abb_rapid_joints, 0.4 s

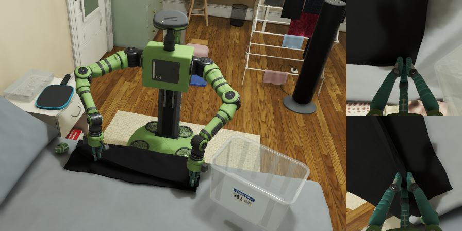R joints 82 47 -107 86 -99 61 -45, 537 -274 32, 14 0 -99, 99 -5 14, 13. L joints 84 38 -111 73 85 -56 69, 593 251 32, 21 -1 -98, -49 87 -11, 9. Torso joints 440. Camera 1692 280 1222, -80 -11 -58, -18 98 6
T_ROB_R: MoveAbsJ [82.4,47.4,-107.2,85.6,-99.3,60.8,-45.1], vmax, fine, tool0;
T_ROB_R: g_MoveTo 13.1;
T_ROB_L: MoveAbsJ [84.0,37.7,-110.7,72.9,84.6,-55.7,69.4], vmax, fine, tool0;
T_ROB_L: g_MoveTo 9.2;
Set_torso [440.1];

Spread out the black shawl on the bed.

T_ROB_R: MoveAbsJ [82.1,47.2,-107.4,85.1,-99.5,60.7,-45.8], vmax, fine, tool0;
T_ROB_R: g_MoveTo 25.2;
T_ROB_L: MoveAbsJ [83.7,37.7,-110.9,72.6,84.0,-55.2,69.6], vmax, fine, tool0;
T_ROB_L: g_MoveTo 25.4;
